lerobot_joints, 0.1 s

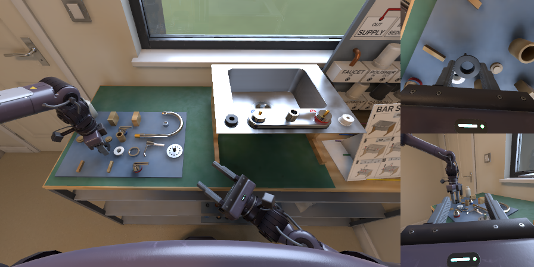R joints -27 53 -39 127 10 27 19, 327 -24 184, 57 80 20, 81 -58 0, 65. L joints 98 57 -123 84 -64 7 -122, 501 391 56, 0 -1 -100, 86 52 0, 46. Torso joints 765. Base. Head 0 53. Camera 128 2 648, 60 0 -80, 0 -100 0
{"right_j1.pos": -26.7, "right_j2.pos": 52.9, "right_j3.pos": -38.6, "right_j4.pos": 127.4, "right_j5.pos": 10.3, "right_j6.pos": 27.5, "right_j7.pos": 19.5, "right_grip.pos": 59, "left_j1.pos": 98.2, "left_j2.pos": 57.2, "left_j3.pos": -122.9, "left_j4.pos": 83.6, "left_j5.pos": -64.0, "left_j6.pos": 7.3, "left_j7.pos": -122.1, "left_grip.pos": 42, "t1.pos": 764.9, "forward.pos": 0.0, "left.pos": 0.0, "turn_left.pos": 0.0, "pan.pos": 0.0, "tilt.pos": 53.0}

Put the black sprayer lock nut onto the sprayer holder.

{"right_j1.pos": -26.4, "right_j2.pos": 52.2, "right_j3.pos": -38.6, "right_j4.pos": 127.4, "right_j5.pos": 10.5, "right_j6.pos": 26.5, "right_j7.pos": 19.3, "right_grip.pos": 59, "left_j1.pos": 100.0, "left_j2.pos": 58.1, "left_j3.pos": -120.5, "left_j4.pos": 91.3, "left_j5.pos": -67.3, "left_j6.pos": 4.9, "left_j7.pos": -114.2, "left_grip.pos": 33, "t1.pos": 764.9, "forward.pos": 0.0, "left.pos": -0.2, "turn_left.pos": 0.0, "pan.pos": 0.1, "tilt.pos": 52.9}
